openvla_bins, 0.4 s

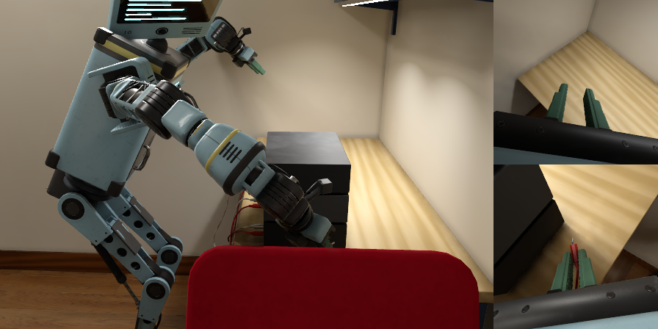R 169 178 983, 51 56 65, 67 22 -71, 11. L 50 -367 1742, 66 51 56, 49 28 -83, 26. Base. Camera 551, -1 -95 -32

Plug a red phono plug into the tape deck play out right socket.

71 107 117 149 150 109 0 128 128 128 128 128 128 61 128 128 128
